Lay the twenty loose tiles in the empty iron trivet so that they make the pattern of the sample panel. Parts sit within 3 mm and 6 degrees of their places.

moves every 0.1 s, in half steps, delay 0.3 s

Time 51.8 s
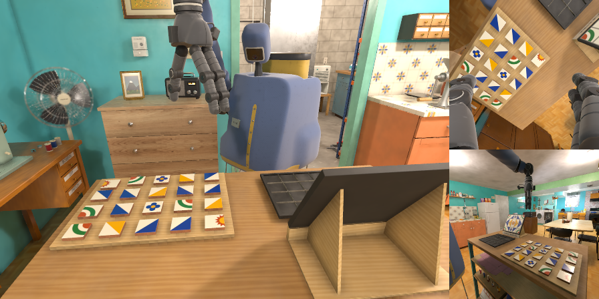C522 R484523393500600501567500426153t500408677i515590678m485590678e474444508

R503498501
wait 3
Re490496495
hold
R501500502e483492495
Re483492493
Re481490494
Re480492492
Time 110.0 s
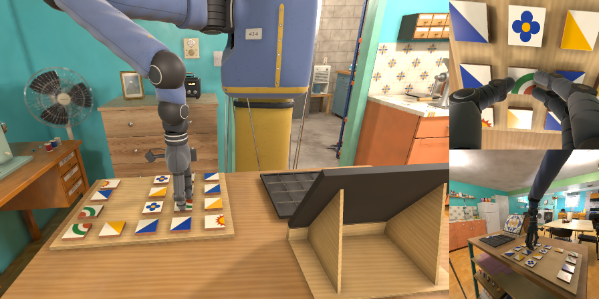C522 R470597398500600500491500600029t500474676i515525677m485525678e392453446

R542458515t500512496i500491497m500491497e514476489
R568462522e531482473
R588472530t500513495i500490497m500490497
R608478534
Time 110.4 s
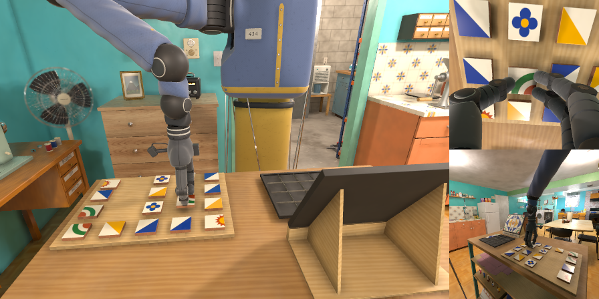C522 R473592399501600500491500600029t500474676i515525678m485525678e392450446

R617490540
R622494541e584508436
R622496541e589508437
R622496541e591512441
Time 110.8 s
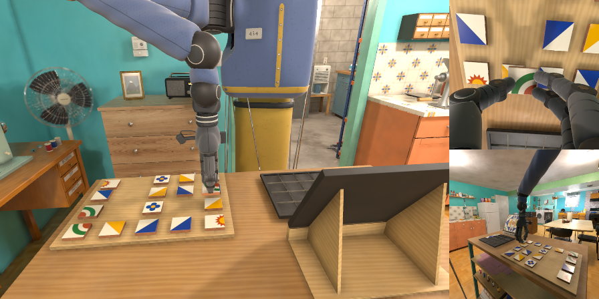C522 R493586406500600500491501600029t500474676i515525678m485525678e402447438

R620498543e596514444
R620498541
R622498541
R620498541
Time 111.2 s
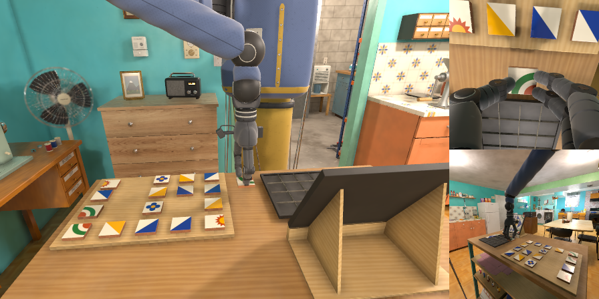C522 R516586414500600500491500600029t500474676i515525678m485525678e422449423

R620498541e617516462
R620498541e620512467
R622496541e619518474
R622496541e620516480
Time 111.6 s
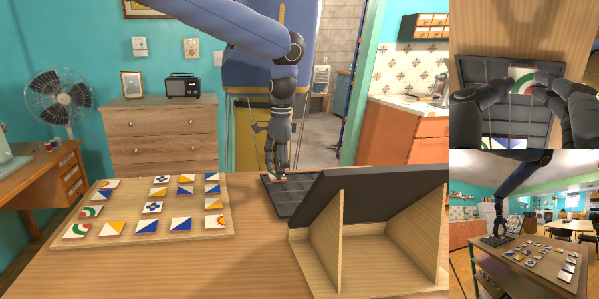C522 R543586422500600500491500600029t500474676i515525678m485525678e447453412

R617500540
R613504539
R600508537
R585512530
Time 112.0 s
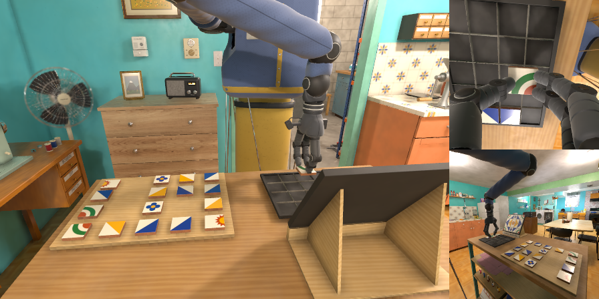C522 R573586432500600500491500600029t500474676i515525678m485525678e476455405

R569514524
R549516518
R533516511
R518512508
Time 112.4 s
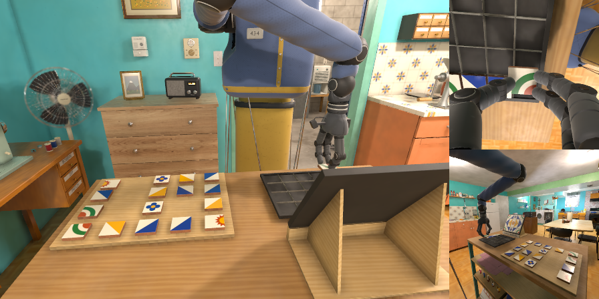C522 R593589439500600500491500600029t500474676i515525678m485525678e499460404

R508506507
R503502503
hold
hold
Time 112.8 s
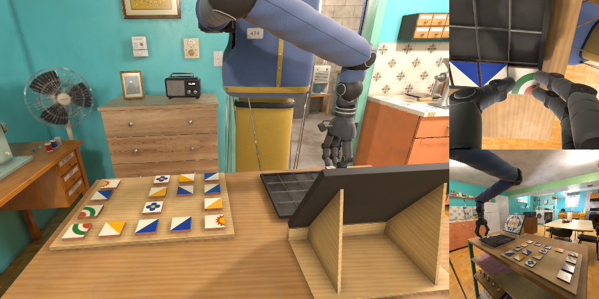C522 R600592441500600500491500600029t500474676i515525678m485525678e507464405

R500504500500502500500
R498508498
R498510500
R498508502e500500500
R500508502
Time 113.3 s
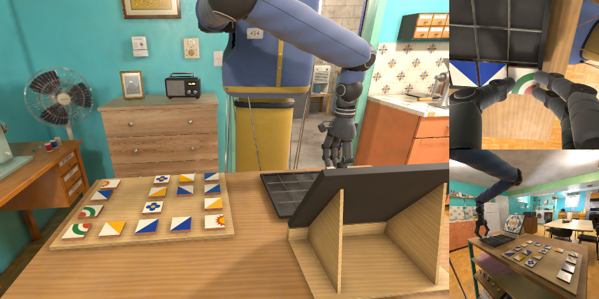C522 R600593441500600500492500600029t500474676i515525678m485525678e508465405

R502506502
R503506503
R500504502
R500502502
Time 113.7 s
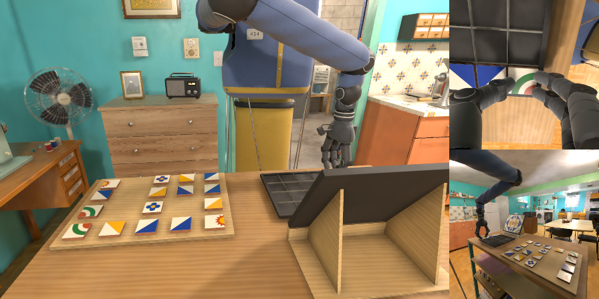C522 R599595441500600500492500600029t500474676i515525678m485525678e508466405

hold
hold
R500498502
hold
